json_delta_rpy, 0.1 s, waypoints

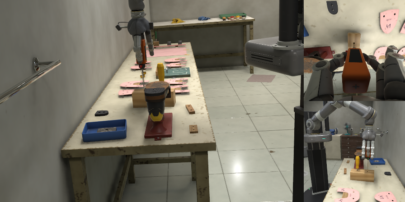R 645 381 229, 3 0 -100, 86 -52 3, 35, tips 0 -30 175, 30 102 174, 0 28 178, -30 100 175. Base. Camera -993 926 518, 91 -32 -28, -35 -93 -8

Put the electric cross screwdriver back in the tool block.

{"arm": {"position": {"x": -0.8, "y": -0.8, "z": -10.6}, "grip": 0.14, "thumb": {"thumb_x": 0.0, "thumb_y": 23.2, "thumb_z": -8.4}, "index": {"index_x": 0.0, "index_y": 5.6, "index_z": -3.8}, "middle": {"middle_x": 0.0, "middle_y": -38.3, "middle_z": -16.3}, "ring": {"ring_x": 0.0, "ring_y": -0.3, "ring_z": 0.2}}}
